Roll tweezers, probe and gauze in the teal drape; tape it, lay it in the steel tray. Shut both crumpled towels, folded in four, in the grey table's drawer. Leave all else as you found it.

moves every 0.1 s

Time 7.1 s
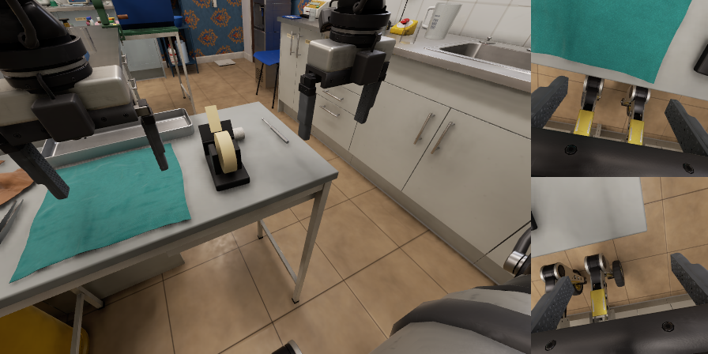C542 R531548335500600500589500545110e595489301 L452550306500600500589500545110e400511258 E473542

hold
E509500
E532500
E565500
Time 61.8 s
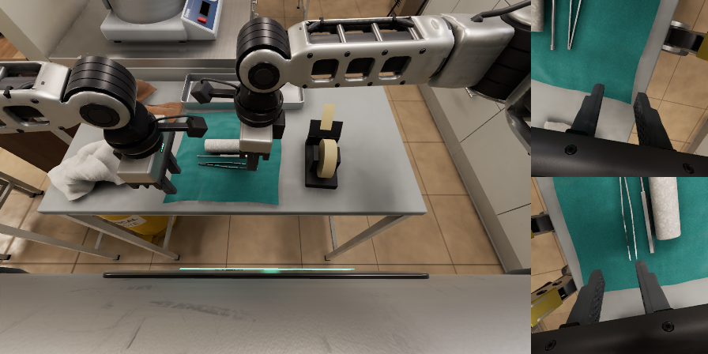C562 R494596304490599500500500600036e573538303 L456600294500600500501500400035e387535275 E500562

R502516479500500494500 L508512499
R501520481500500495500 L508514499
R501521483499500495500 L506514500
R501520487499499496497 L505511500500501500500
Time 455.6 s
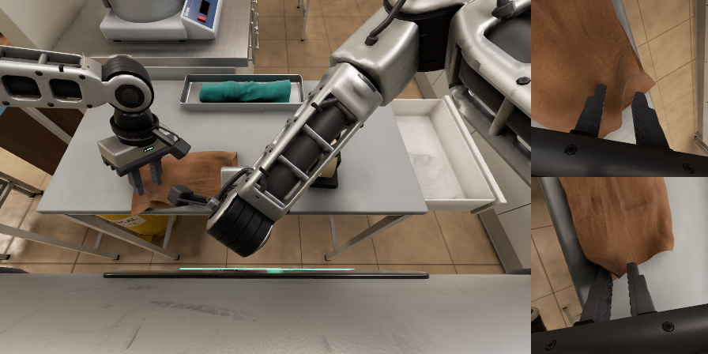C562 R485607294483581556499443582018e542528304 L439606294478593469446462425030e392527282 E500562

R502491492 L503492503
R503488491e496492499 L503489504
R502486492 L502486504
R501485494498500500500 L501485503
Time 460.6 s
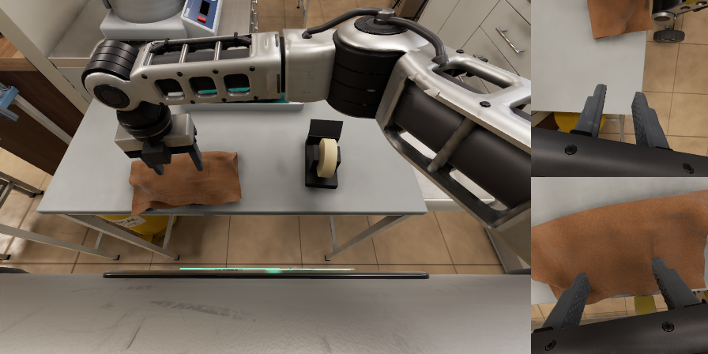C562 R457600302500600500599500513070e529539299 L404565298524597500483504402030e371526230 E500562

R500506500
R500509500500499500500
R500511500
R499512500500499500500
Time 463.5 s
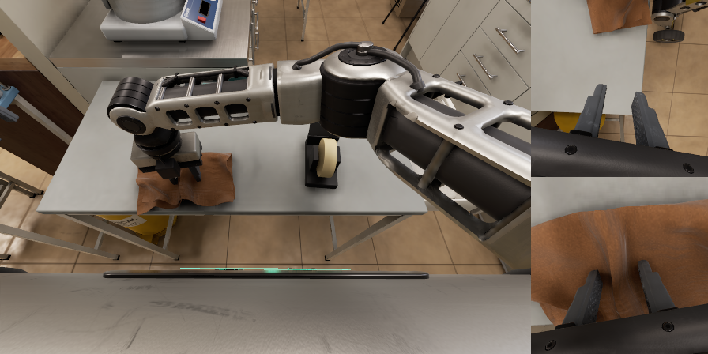C562 R457612302500600500599500516036e528546297 L404565298524597500483504402030e371526230 E500562

hold
R501503500500500500497
hold
R500502500500500500493
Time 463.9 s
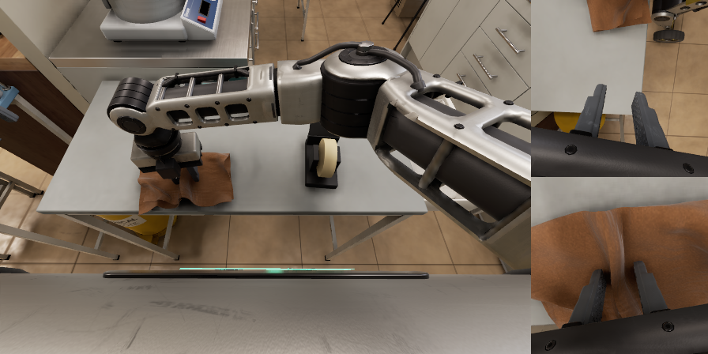C562 R457612302500600500599500516033e528546297 L404565298524597500483504402030e371526230 E500562

hold
R500503500
hold
R501503500500500499490
hold
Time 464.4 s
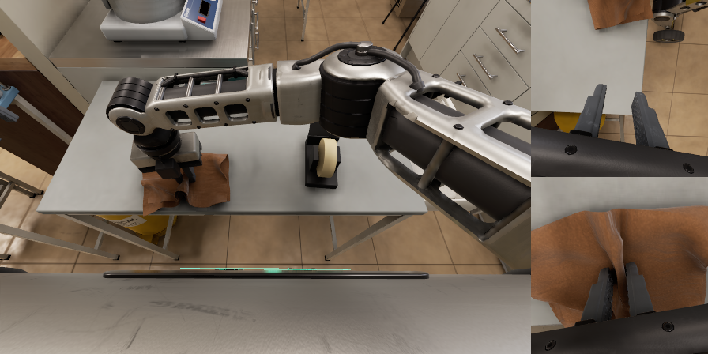C562 R457612302500600501599500516017e527546296 L404565298524597500483504402030e371526230 E500562

hold
hold
R501503500500500500493
hold
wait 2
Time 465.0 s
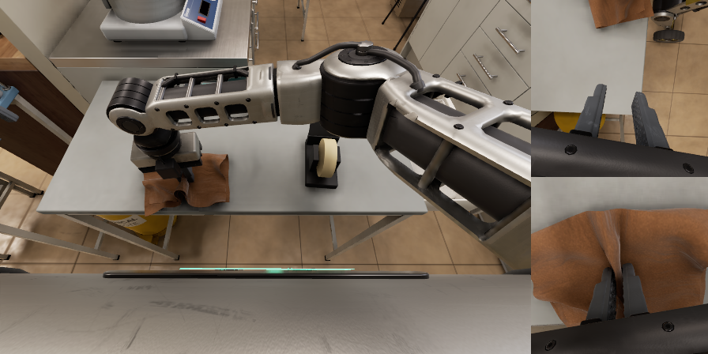C562 R457612302500600501599500516010e528546296 L404565298524597500483504402030e371526230 E500562

R500503500499500500495
R500503500499500500495
hold
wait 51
R500500500
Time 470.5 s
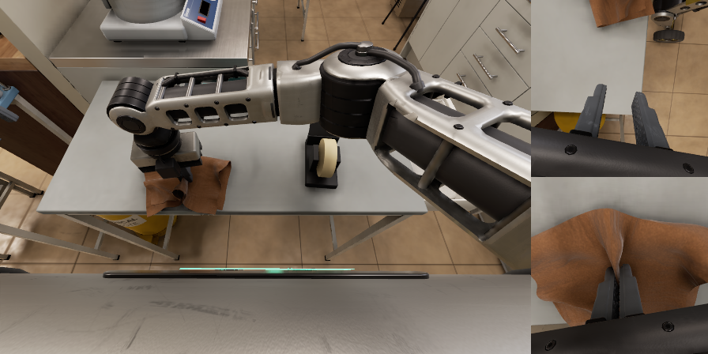C562 R457612302500600500599500516003e527546296 L404565298524597500483504402030e371526230 E500562

R501499500
R501496500
R500492500
R500488501
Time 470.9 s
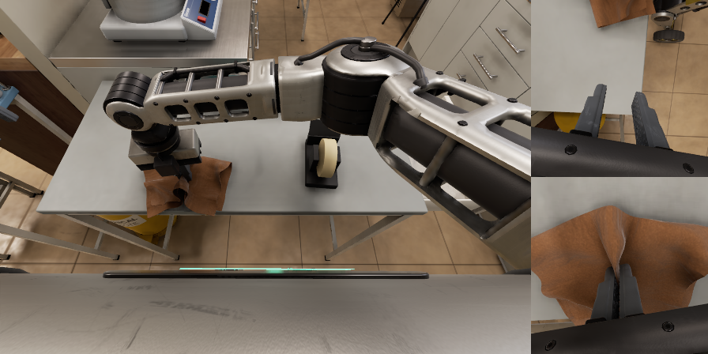C562 R457609302500600500599500516003e528545297 L404565298524597500483504402030e371526230 E500562

R500485501
R500483500
R501482500
R501482500
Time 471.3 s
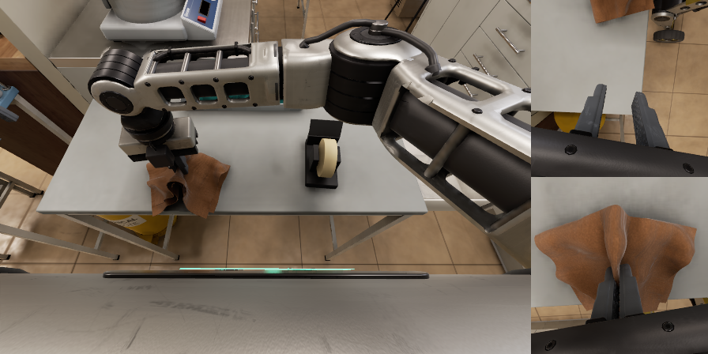C562 R457602302500600500599500516003e529541298 L404565298524597500483504402030e371526230 E500562

R501482501
R501483501
R502483501
R503482501
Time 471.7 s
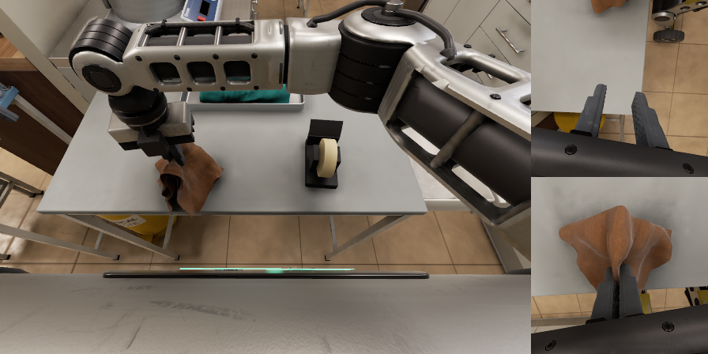C562 R458594303500600500599500516003e530538299 L404565298524597500483504402030e371526230 E500562

R504482501
R504483502
R504483502e504488503
R505483502
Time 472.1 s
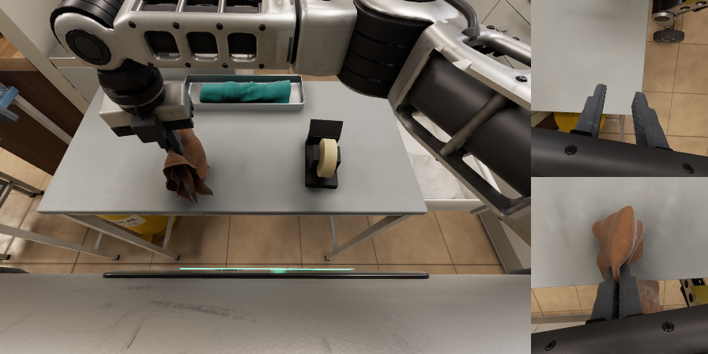C562 R459587303500600500599500516003e531533301 L404565298524597500483504402030e371526230 E500562

R506483502
R506484502
R506484503
R506485503
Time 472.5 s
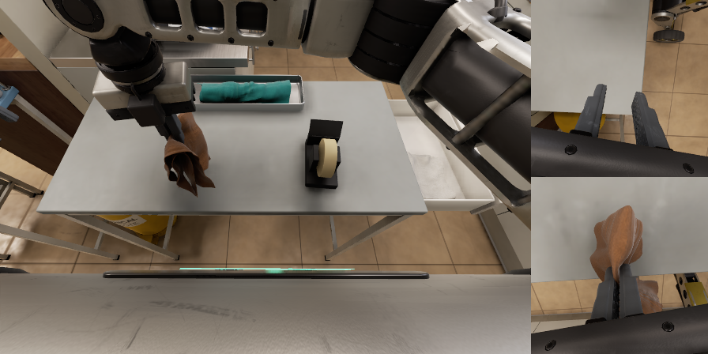C562 R462579305500600500599500516003e534530302 L404565298524597500483504402030e371526230 E500562

R507486503
R506488503
R504491502
R503494501
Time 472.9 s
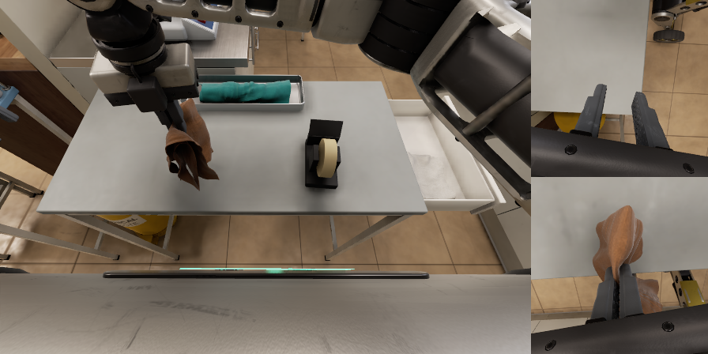C562 R464574306500600500599500516003e536527303 L404565298524597500483504402030e371526230 E500562

R502497501
hold
R501500500
hold
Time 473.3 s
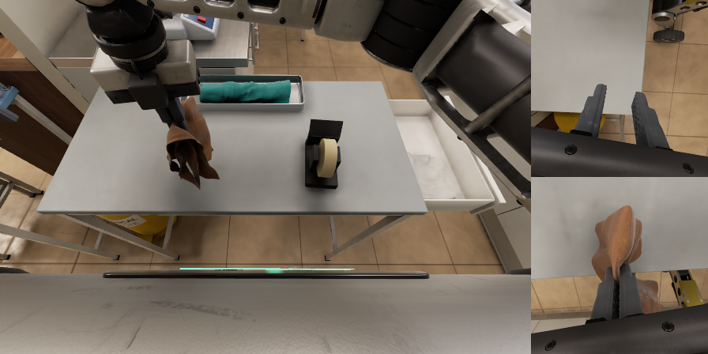C562 R465573306500600500599500516003e537527303 L404565298524597500483504402030e371526230 E500562

R500500500
hold
hold
R501499501500499500500
R503497501
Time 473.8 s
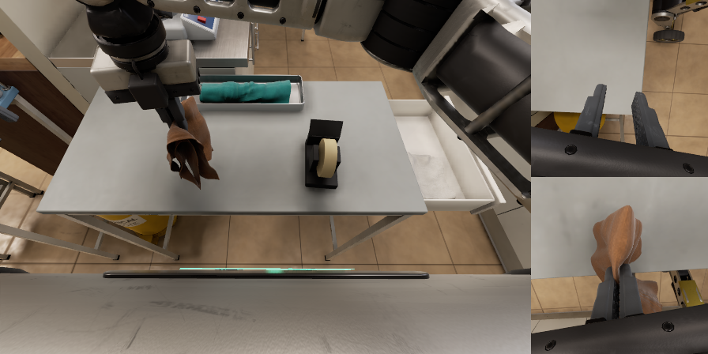C562 R465573306500600500599500516003e537527303 L404565298524597500483504402030e371526230 E500562

R505496502500498500500
R505496503500498500500
R506495503500497500500
R508493503500496500500
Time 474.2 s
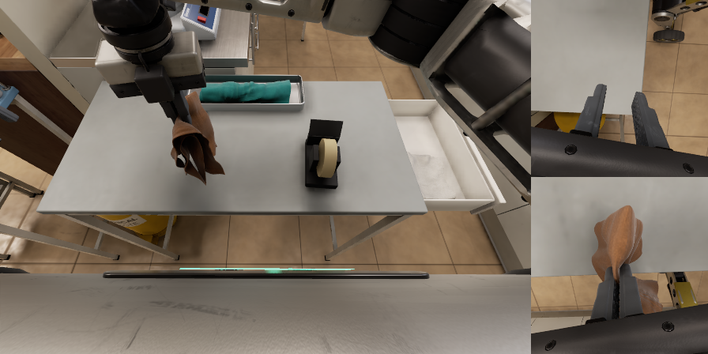C562 R468571307500600500598500520003e539526303 L404565298524597500483504402030e371526230 E500562

R511491505500495500500
R513490506500495500500
R516489507500494500500
R518487508500493500500
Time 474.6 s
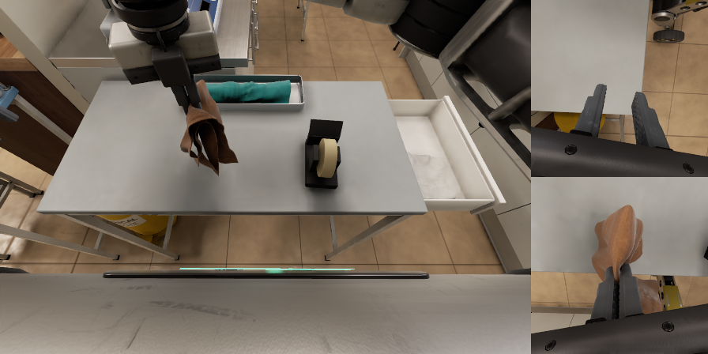C562 R473567310500600500596500528003e544524304 L404565298524597500483504402030e371526230 E500562

R520486509500492499500
R522487509500491499500e521483501
R524487510500490500500e526480500
R527488511500489500500e525488500
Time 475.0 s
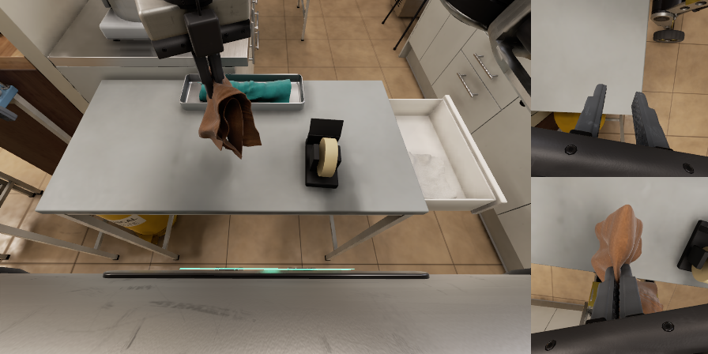C562 R483560314500600500591500541003e554518305 L404565298524597500483504402030e371526230 E500562

R528492511501489500500
R529496511501490499500
R531499512502491498500
R532499512503491499500
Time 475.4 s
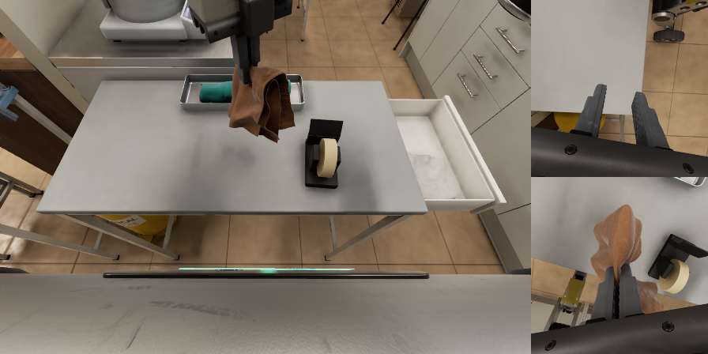C562 R496558319501600502584498554003e565517305 L404565298524597500483504402030e371526230 E500562

R533499512504491499500
R533499512504491498500
R533499511504491498500
R533499511504491499500
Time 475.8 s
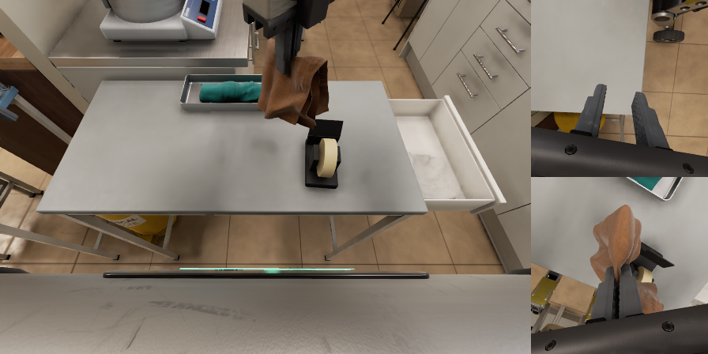C562 R509558324502600508576493564003e578518302 L404565298524597500483504402030e371526230 E500562

R534499511503491499500e530498489
R534499511503491498500
R533499511504491498500
R534499511504491499500
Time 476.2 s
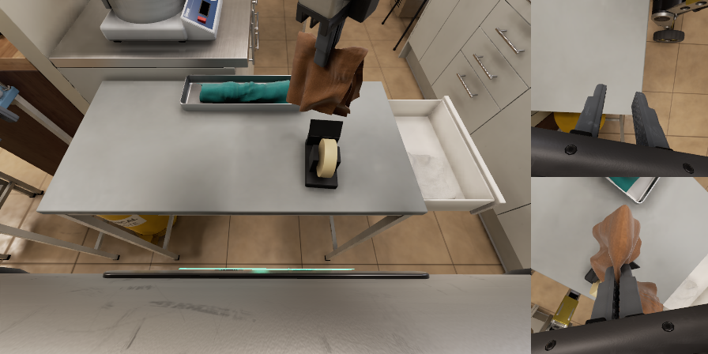C562 R526558329502599515565488575003e591518297 L404565298524597500483504402030e371526230 E500562

R534499512504491499500
R534500512504491498500
R533499512504491498500
R533499512503491499500
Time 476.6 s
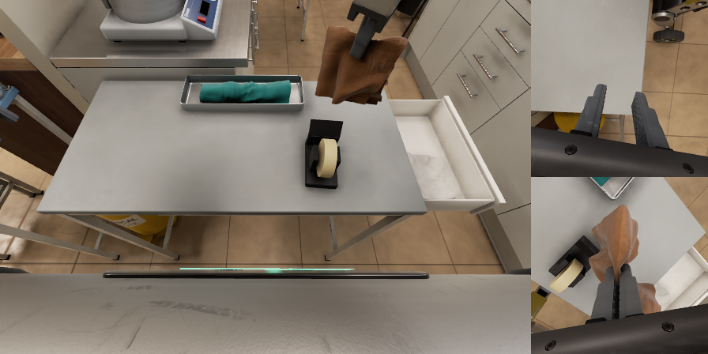C562 R541557335501598521554482582003e602520290 L404565298524597500483504402030e371526230 E500562

R533500512504491499500
R532500513504491498500
R532501513504492497500
R533502513504493497500
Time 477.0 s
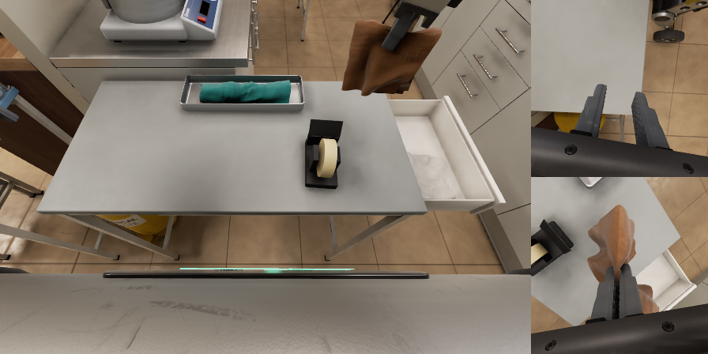C562 R556557341501596527542476588003e611522283 L404565298524597500483504402030e371526230 E500562

R533504513504493498500
R534505514504493498500
R534507514504493497500
R533508514505493497500
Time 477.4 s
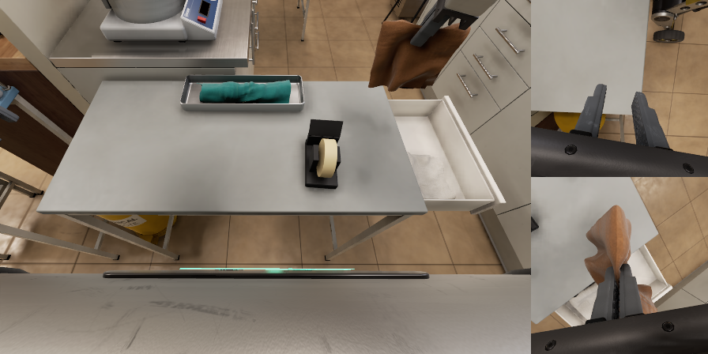C562 R571560347501595532531469590003e617524276 L404565298524597500483504402030e371526230 E500562

R532509514505493497500
R531509515505493497500
R530510515504493497500
R529510516504493497500
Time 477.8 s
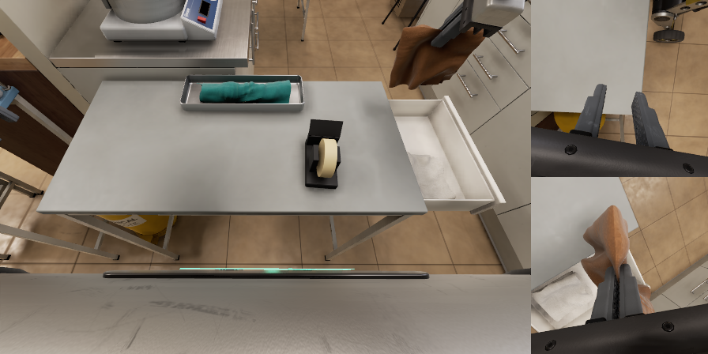C562 R585564353501592539520462590003e620526271 L404565298524597500483504402030e371526230 E500562

R527511517504493497500
R525511518505494497500
R524512519506495498500
R523513520506496498500
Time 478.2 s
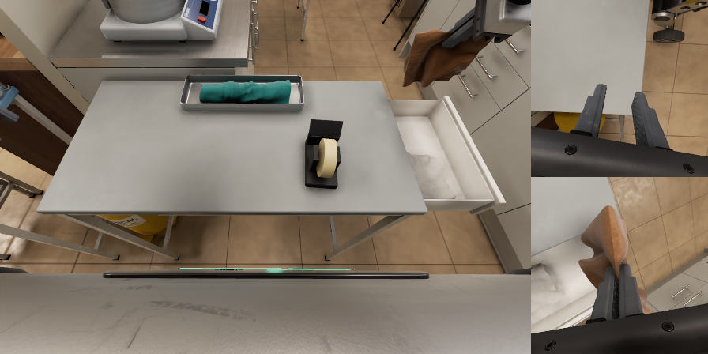C562 R596569362500589545510455589003e621529269 L404565298524597500483504402030e371526230 E500562

R522515522506497498500
R521517524506497498500
R520519525506497498500
R517519525507497498500
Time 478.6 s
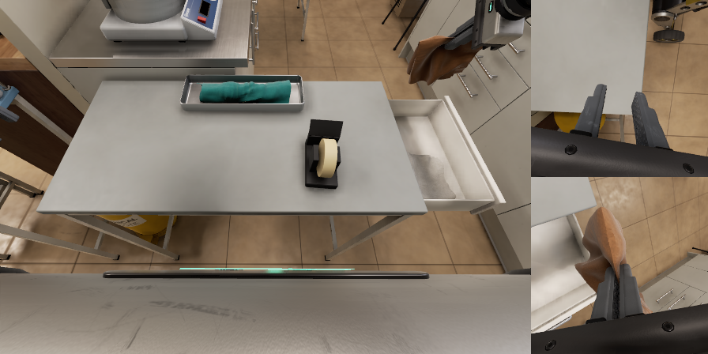C562 R606577372500585553504447585003e619532272 L404565298524597500483504402030e371526230 E500562

R512519525507497498500e492507510
R508519524506497498500
R505518525506499499500
R504518525506500500500
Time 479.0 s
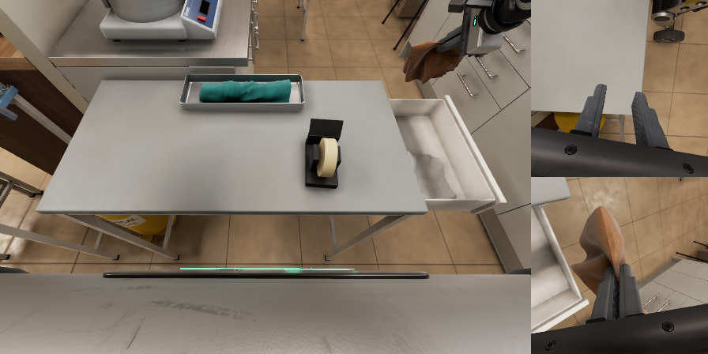C562 R610585383500579561499439579003e614536278 L404565298524597500483504402030e371526230 E500562

R502517521506500500500
R501516515506500500500
R501515508504500500500
R501514503503500500500
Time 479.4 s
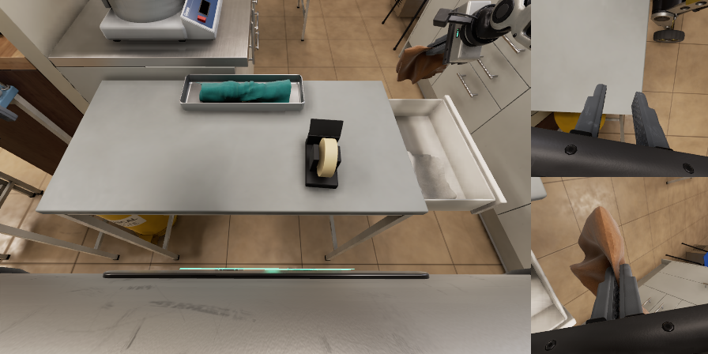C562 R611592390500574567499433574003e609541282 L404565298524597500483504402030e371526230 E500562

R499512500
R500510499
R500509499
R500508499501500500500
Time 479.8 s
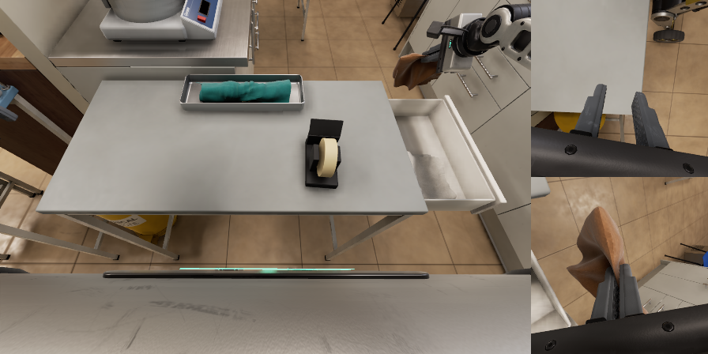C562 R611597390500573568500432573003e609543282 L404565298524597500483504402030e371526230 E500562

R500506499
R500505498
hold
hold
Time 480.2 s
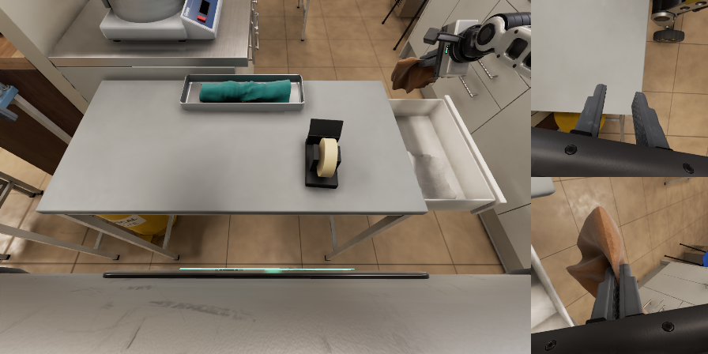C562 R611599389500573568500432573003e609544281 L404565298524597500483504402030e371526230 E500562

hold
hold
hold
hold
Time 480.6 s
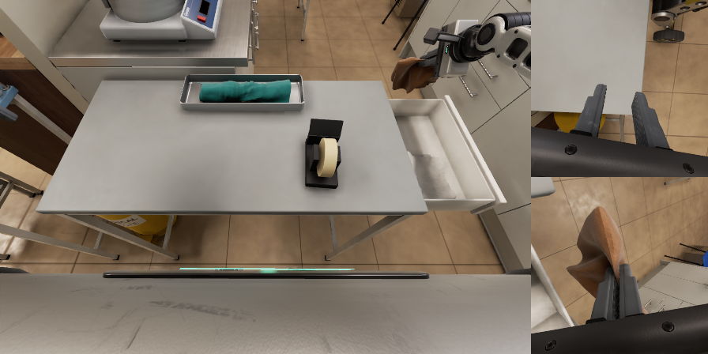C562 R611599389500573568500432573003e609544281 L404565298524597500483504402030e371526230 E500562

hold
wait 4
R500501500
R500502500
R500504500
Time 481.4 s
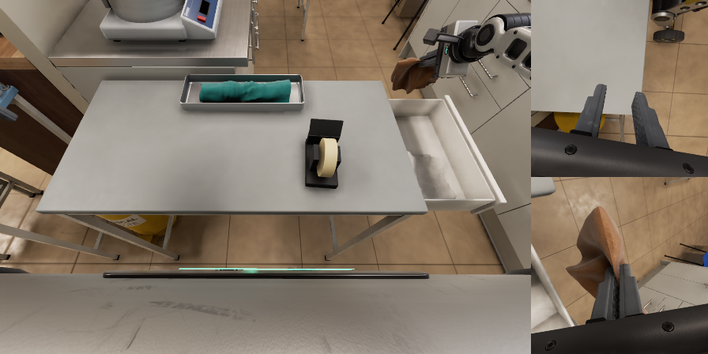C562 R611600389500573568500432573003e609544281 L404565298524597500483504402030e371526230 E500562

R501504499
R501505498
R500507498
R500508497
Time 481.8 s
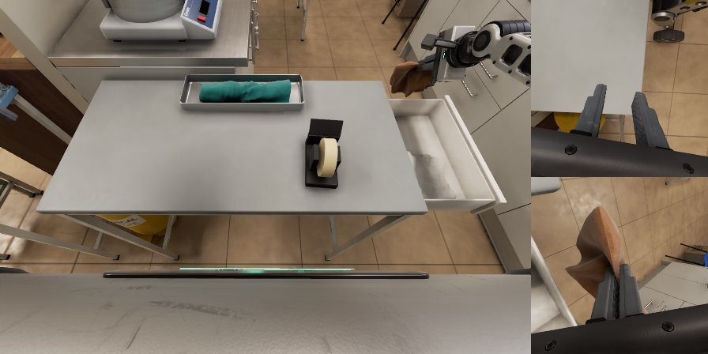C562 R611603389500573568500432573003e609545281 L404565298524597500483504402030e371526230 E500562

R500509496
R501509494
R500508493
R500507490
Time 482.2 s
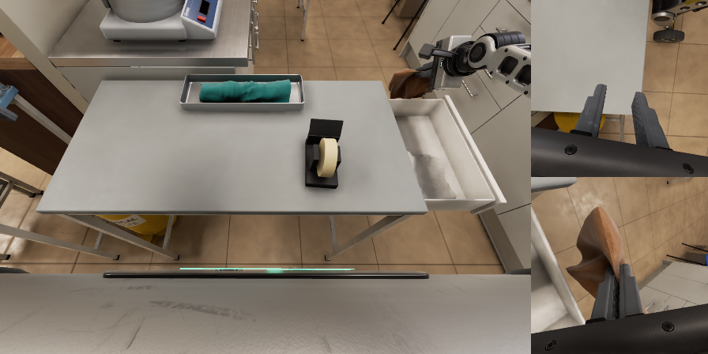C562 R611606386500573568500432573003e610547279 L404565298524597500483504402030e371526230 E500562

R500506488501501500500
R500506487
R499506487501500500500e509497489
R500506487e508497491
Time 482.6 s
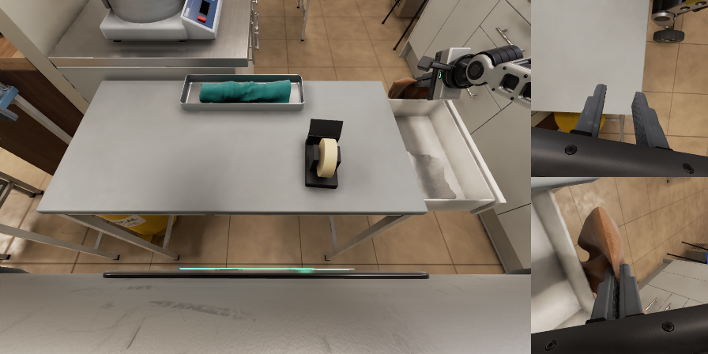C562 R611609380500572569500431572003e614547274 L404565298524597500483504402030e371526230 E500562

R500506487
R499507487
R500506488
R500505488
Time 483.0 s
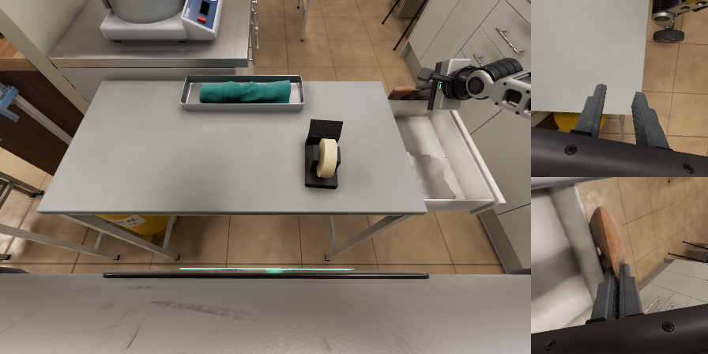C562 R611612374500572570500430572003e617547270 L404565298524597500483504402030e371526230 E500562

R500506487
R500506487
R500506488
R500507488
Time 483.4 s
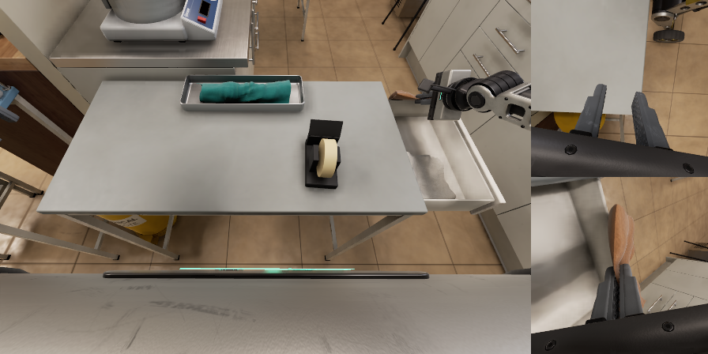C562 R611615369500572569500431572003e620547265 L404565298524597500483504402030e371526230 E500562

R500507488
R500507488499500500500
R500507488
R500508488
